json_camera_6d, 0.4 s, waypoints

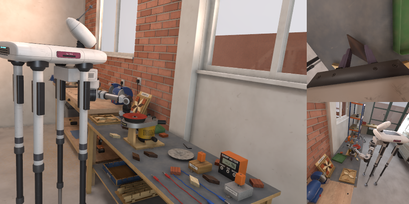R -239 190 1951, -15 92 36, 93 2 35, 39. Base. Camera 646, 9 -98 -19
{"arm": {"position": [-0.239, 0.190, 1.951], "rotation": [-0.320, -0.394, 0.862, 0.935, 0.017, 0.355], "gripper": 0.039}, "base": [0.000, 0.000, 0.000]}

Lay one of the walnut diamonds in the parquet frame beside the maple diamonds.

{"arm": {"position": [-0.337, 0.111, 2.063], "rotation": [-0.385, -0.396, 0.834, 0.908, -0.001, 0.419], "gripper": 0.028}, "base": [0.000, 0.000, 0.000]}
